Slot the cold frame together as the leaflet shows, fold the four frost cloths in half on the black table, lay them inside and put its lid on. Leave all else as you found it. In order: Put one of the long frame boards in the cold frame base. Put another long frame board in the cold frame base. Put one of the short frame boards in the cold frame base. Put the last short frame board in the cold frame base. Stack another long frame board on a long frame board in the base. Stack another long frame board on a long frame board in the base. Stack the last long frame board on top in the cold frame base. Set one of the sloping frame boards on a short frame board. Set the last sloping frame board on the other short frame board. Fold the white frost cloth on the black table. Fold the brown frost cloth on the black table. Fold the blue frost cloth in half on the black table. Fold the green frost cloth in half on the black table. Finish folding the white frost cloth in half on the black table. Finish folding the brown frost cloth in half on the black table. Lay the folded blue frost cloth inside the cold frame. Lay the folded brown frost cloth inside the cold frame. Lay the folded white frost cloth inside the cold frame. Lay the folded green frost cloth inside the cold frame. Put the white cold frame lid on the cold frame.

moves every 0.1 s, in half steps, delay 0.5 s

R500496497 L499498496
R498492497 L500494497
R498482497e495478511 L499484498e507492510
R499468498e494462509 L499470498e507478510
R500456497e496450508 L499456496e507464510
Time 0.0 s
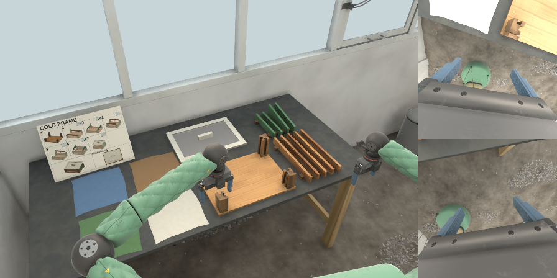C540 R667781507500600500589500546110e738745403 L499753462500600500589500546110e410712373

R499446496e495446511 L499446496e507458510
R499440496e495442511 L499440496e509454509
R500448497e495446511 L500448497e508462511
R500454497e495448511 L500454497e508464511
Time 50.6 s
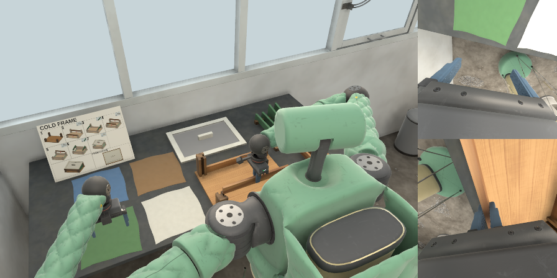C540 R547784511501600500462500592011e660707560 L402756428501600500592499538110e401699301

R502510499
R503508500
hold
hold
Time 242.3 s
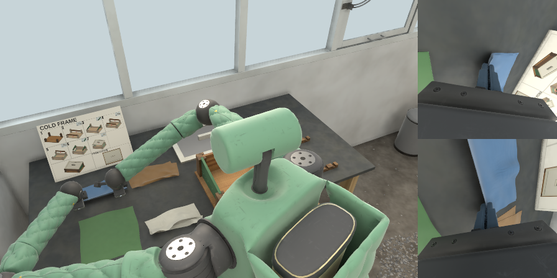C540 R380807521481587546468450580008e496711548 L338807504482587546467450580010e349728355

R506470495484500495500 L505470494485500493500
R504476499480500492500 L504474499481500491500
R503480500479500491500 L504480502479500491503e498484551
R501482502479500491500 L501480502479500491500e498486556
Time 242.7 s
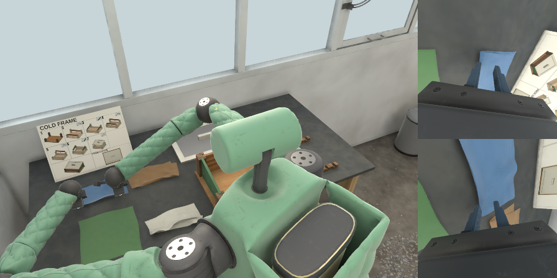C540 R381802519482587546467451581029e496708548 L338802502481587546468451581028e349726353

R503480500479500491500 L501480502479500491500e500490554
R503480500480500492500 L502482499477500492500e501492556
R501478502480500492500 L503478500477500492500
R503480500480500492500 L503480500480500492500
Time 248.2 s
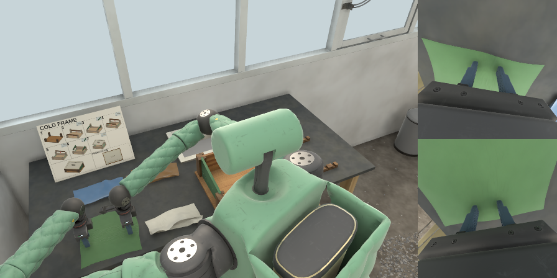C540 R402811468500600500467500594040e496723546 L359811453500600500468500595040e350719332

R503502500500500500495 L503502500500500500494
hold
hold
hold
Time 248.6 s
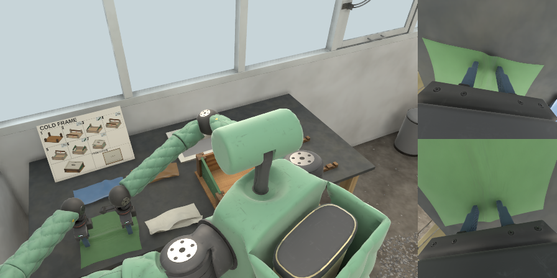C540 R402811468500600500467500594031e496723546 L359811453500600500468500595032e350719332

hold
hold
hold
R503498500 L503496500
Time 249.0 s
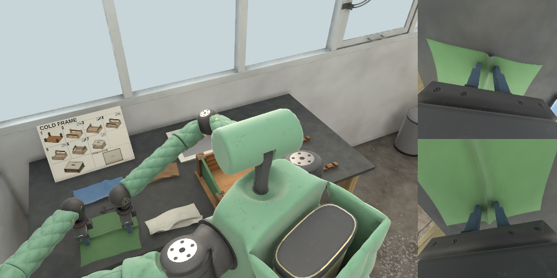C540 R402811468500600500467500594028e496723546 L359811453500600500468500595027e350719332

hold
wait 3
R502500499500500500489 L502500499500500500490
R502500499500500500490 L502500499500500500490
R503500500500500500490 L503500500500500500490
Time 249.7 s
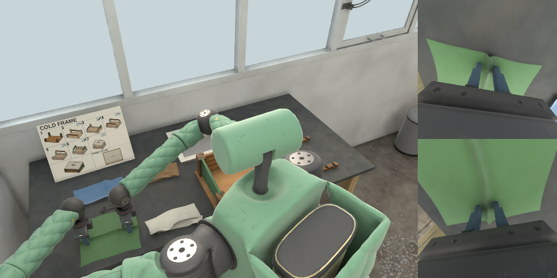C540 R402811468500600500467500594027e496723546 L359811453500600500468500595026e350719332

R503502500500500500492 L503502500500500500492
R503502500500500500492 L503500500500500500492
R503502500500500500493 L503500500500500500494
hold
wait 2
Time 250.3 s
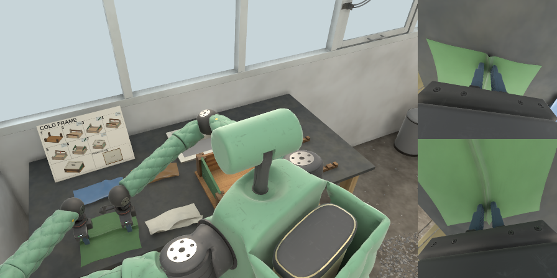C540 R402811468501600500467500594017e496723546 L359811453500600500468500595016e350719332

hold
hold
hold
hold
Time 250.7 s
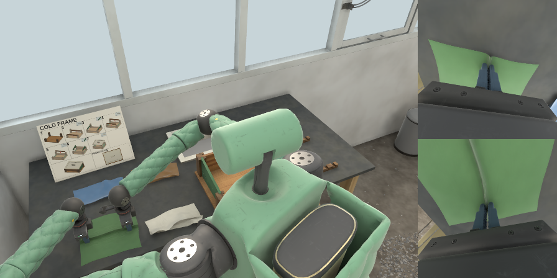C540 R402811468501600500467500594006e496723546 L359811453500600500468500595003e350719332

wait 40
R503490500 L503490500
R503476500 L503476500
R501462502501500502495 L502462503
R500456503 L504456505
R500450507 L502450506
R498448511 L499446508
R497444512e501476504 L497444512
R498442514e501474504 L496442515
R497442517e501472504 L497442517
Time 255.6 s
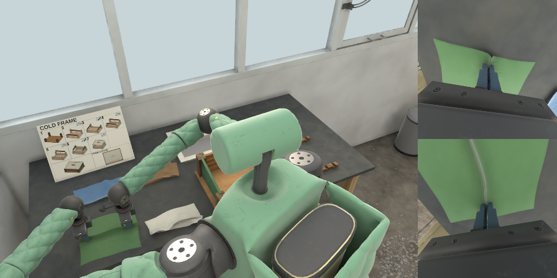C540 R402807468500600500467500594002e496721546 L359807454500600500468500595003e350718332

R496446518e500474503 L497444520
R493448525e504478505 L494448526
R490454534e507480507 L492456533
R489464543 L488464541
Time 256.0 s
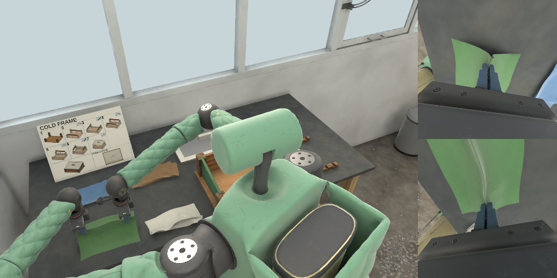C540 R401796470500600500467500594002e497714548 L358796456500600500468500595003e349714332

R486472545 L486472545
R484476549 L485476551
R485478548 L485476548e494494556
R489482540 L488480538
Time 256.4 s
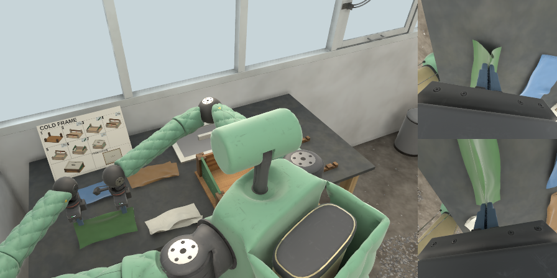C540 R399785475500600501467500594002e499707550 L356785460500600500468500595003e348711336

R493486527 L493484527
R498490514 L499490516
L501494504501498502500
hold
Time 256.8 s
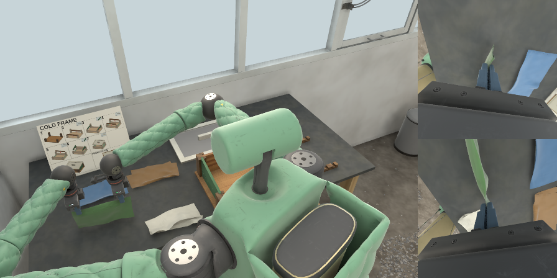C540 R396780485500600500467500594002e502705552 L353780470501600500468500595003e347709346

hold
hold
hold
R503498500
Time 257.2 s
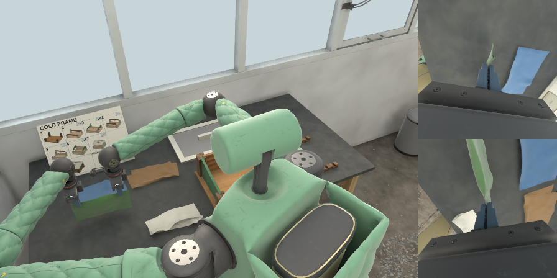C540 R394778490500600500467500594002e503704552 L351778475500600500468500595003e347708349

R503498500
hold
hold
hold
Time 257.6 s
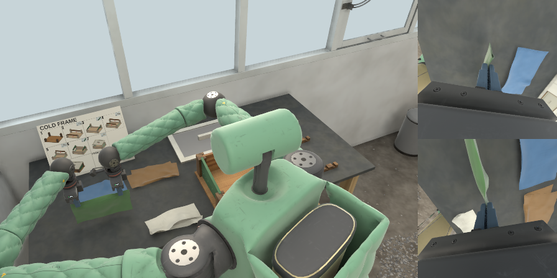C540 R394778490500600501467500594002e503704552 L351778475500600500467500594003e347708349

hold
hold
hold
hold
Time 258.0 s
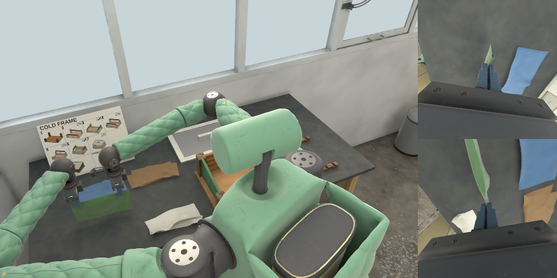C540 R394778490500600501467500594002e503704552 L351778475500600500467500594003e347708349

hold
hold
R503510498 L503508498
R505522496e490516493 L504520495
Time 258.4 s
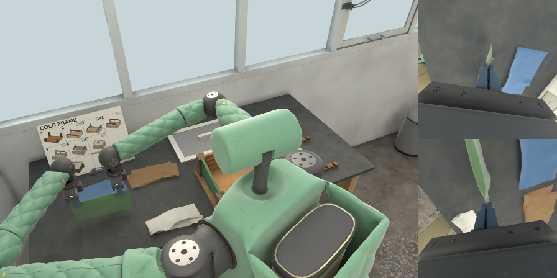C540 R394778490500600501467500594002e503704552 L351778475500600500467500594003e347708349

R504532492e489524491 L504532492
R506532488501500502500e489524491 L506534488501500502500
R511530477505500504500e485520489 L511532477504500502500
R513520471508500504500 L515520469510500503500
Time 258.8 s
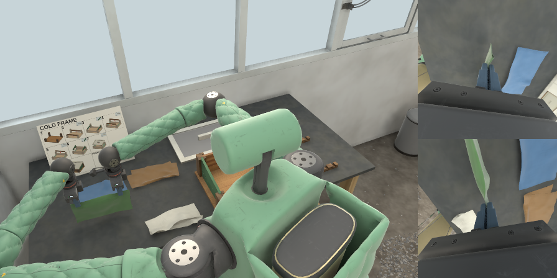C540 R394778490500600501467500594002e503705552 L351778475500600501467499594003e347709349

R516514464510500503500 L517512465511500505500
R517512463511500505500 L517512463511500505500
R516512464512500503500 L516512464511500505500
R516514464512500503500 L514514465512500503500
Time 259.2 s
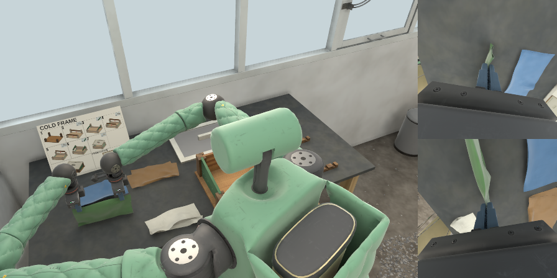C540 R395786487499600502467498594002e502707552 L352786472499600501467498594003e347711346

R514516465512500503500 L515516467512500503500
R515518467512500506500 L515518467512500503500
R514518468514500505500e468502476 L514518468514500505500
R515520467514500505500 L515520467514500505500
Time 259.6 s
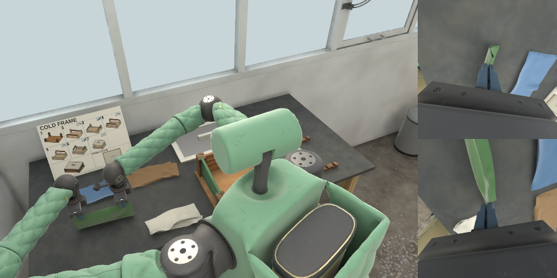C540 R397789480497599510467490594002e498708549 L355789465496599509467490594003e348712335

R513518471515500507500 L514520468514500505500
R515522469515500507500 L512520469515500507500
R513520471515500504500 L514520472516500505500
R513522471515500504500 L513520471516500505500
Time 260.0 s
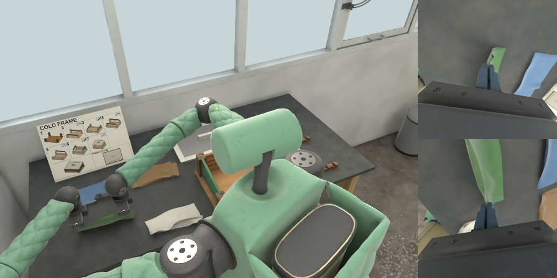C540 R400794473494598518468480593002e493708546 L357793458493598519467480592003e351714324

R512520472514500505500 L513520471514500505500
R512520472514500505500 L513518473514502505500
R513518473514500505500 L511516475514500505500
R513516473514500505500 L511516475512500503500
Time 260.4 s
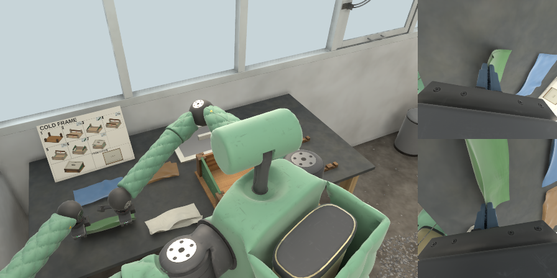C540 R402798466490595529469470590002e487708541 L359798452490595529468469590003e354715314

R511516475512500506500e471510469 L513516473511500505500
R511514475511500505500e471508469 L512514476511500505500
R512512479510500503500e473506473 L512512479511500505500
R508510484507500503500e479510478 L510510483510500503500e508502487
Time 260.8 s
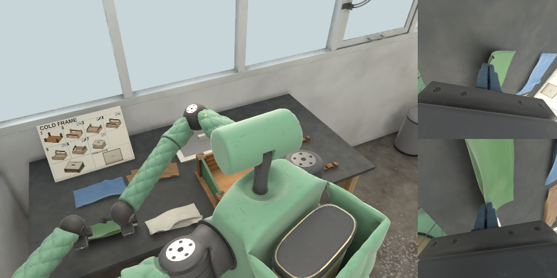C540 R404803461487592538470460586002e481710536 L361803446487591538470459586003e357716305

R506504491504500502500e487508485 L506504491e502496496
Re494506492 Le498496504
hold
hold
